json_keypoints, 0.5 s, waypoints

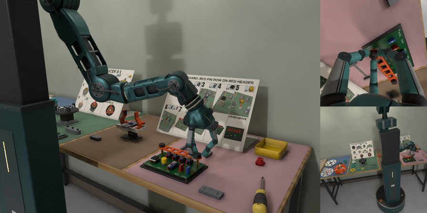R 188 -478 64, 0 0 -100, -38 93 0, 23, tips 0 -20 152, 16 10 152, -17 10 152. Base. Camera -536 -793 414, 82 52 -24, 53 -85 -2
{"arm": {"points": [187.9, -477.9, 183.6, 196.1, -497.6, 63.6, 180.0, -458.1, 63.6], "thumb": [0.0, -19.9, 152.0], "index": [16.5, 9.5, 152.0], "middle": [-17.4, 10.0, 152.1]}, "base": [0.0, 0.0, 0.000]}

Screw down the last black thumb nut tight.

{"arm": {"points": [187.8, -477.2, 185.7, 203.6, -492.2, 65.6, 171.6, -462.0, 65.7], "index": [17.7, 9.7, 152.1], "middle": [-17.6, 10.1, 151.1]}}
